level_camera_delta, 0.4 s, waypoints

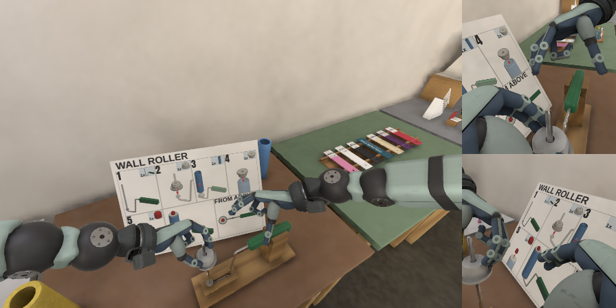R 41 413 252, -54 69 -48, -72 -8 69, 81, tips 13 -11 103, 20 89 104, 5 90 105, -9 34 56. L -58 431 199, 64 73 -25, -34 -2 -94, 29, tips 12 -17 105, 19 -57 104, 5 -60 105, -8 -37 47. Base. Head -11 39. Camera 625, 0 63 77, 100 0 0

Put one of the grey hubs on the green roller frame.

R500500500500500500500t500500500i500500500m500500500r500500500 L500576499500500500485t500490498i500502499m500506498r500500500 B500500500
